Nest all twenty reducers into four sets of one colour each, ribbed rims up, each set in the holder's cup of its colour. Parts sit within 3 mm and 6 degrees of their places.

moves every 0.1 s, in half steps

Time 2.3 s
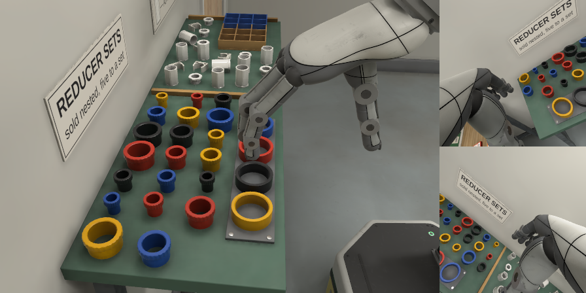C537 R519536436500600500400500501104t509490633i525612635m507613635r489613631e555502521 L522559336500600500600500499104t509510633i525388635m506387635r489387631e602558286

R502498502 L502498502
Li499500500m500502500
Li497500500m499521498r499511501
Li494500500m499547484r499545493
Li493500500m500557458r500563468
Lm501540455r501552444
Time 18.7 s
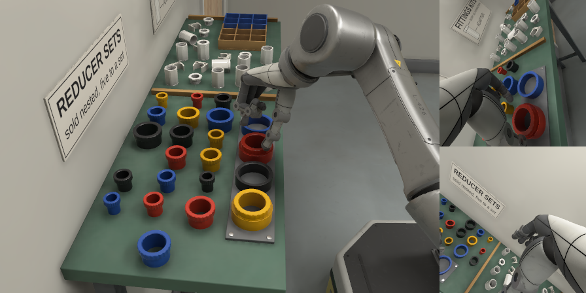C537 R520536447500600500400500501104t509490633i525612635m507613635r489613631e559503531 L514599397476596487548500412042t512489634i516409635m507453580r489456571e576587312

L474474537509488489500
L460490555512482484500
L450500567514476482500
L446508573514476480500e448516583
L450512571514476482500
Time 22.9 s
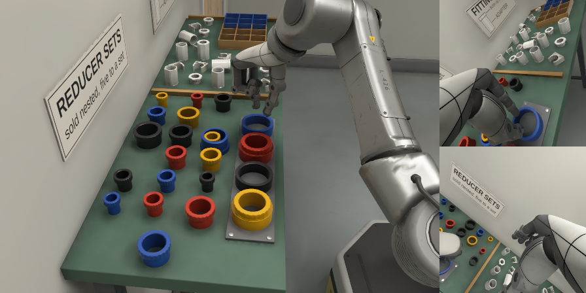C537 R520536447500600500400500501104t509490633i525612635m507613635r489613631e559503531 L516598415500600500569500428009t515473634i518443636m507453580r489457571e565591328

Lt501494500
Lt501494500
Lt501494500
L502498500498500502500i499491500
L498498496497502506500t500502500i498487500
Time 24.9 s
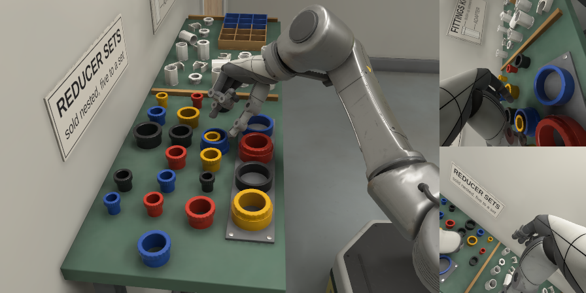C537 R520536447500600500400500501104t509490633i525612635m507613635r489613631e559503531 L500601406452584474548500412039t512487635i516411636m507453580r489457571e568588322

L489522493
L487526492
L487524494
L491518495
L496510497
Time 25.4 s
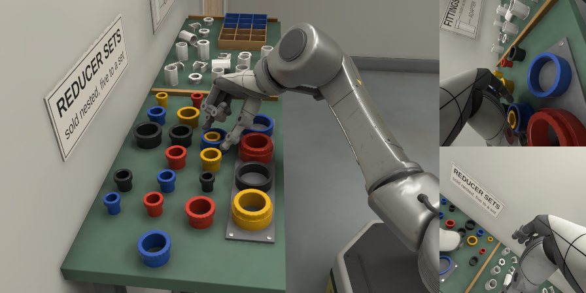C537 R520536447500600500400500501104t509490633i525612635m507613635r489613631e559503531 L497608404452584474548500412039t512487635i516411636m507453580r489457571e570591321

L498504498
hold
hold
Lt501496500i500502500
Lt501493500i500505500
Lt501495500
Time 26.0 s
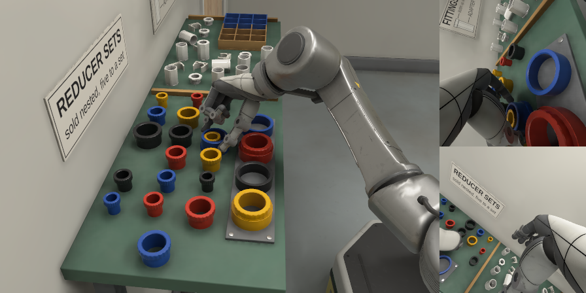C537 R520536447500600500400500501104t509490633i525612635m507613635r489613631e559503531 L496608404452584474548500412036t513485634i516412636m507453580r489457571e570591321

Li500505500
Lt500498500i500505500
Li500505500
Lt500497499
Lt501487497i502513497m500500497r500499497
Lt502477495i503522495r500500497
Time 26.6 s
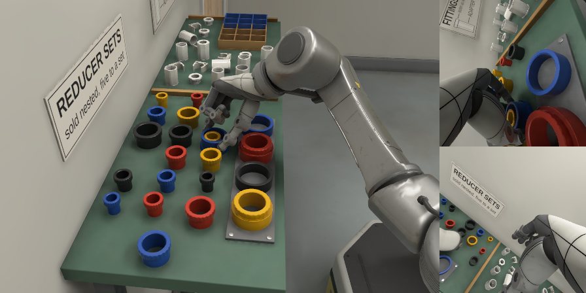C537 R520536447500600500400500501104t509490633i525612635m507613635r489613631e559503531 L496608404452584474548500412029t513481634i516418636m507453580r489457571e570591321

Lt502475494i503524494m500500496r500500497
Lt502474494i502525494m500500497r500500497
Lt502474494m500500497r500500497
Lt502474494i502526494m500500497r500500497
L502496500t502474494m500500497r500499497
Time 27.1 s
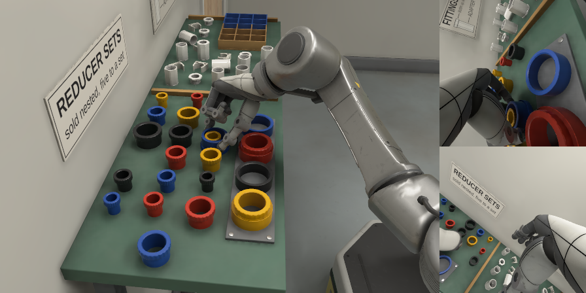C537 R520536447500600500400500501104t509490633i525612635m507613635r489613631e559503531 L496608404452584474548500412027t514480634i516420635m507453574r489456565e570591321

L500492500t502474494m500500497r500499497
L498484498t502474493i503525493m500500497r500499497
L498478498t502474493m500500497
L500470498t502474494m500499497r500499498
L502466500t502474494
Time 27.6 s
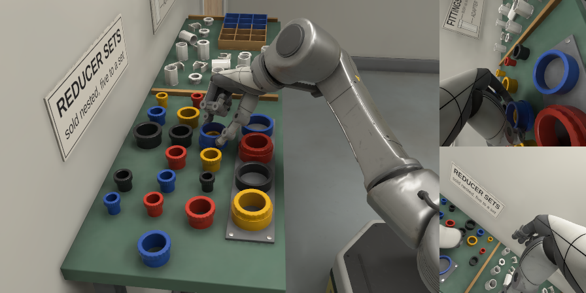C537 R520536447500600500400500501104t509490633i525612635m507613635r489613631e559503531 L495605403452584474548500412027t514480634i516420635m507453569r489455561e569589321

L502466500t502474494m500499499r500499499
L502468502t502473494
L502480502t502473494
L502492500t502473494
L502496500t502473494
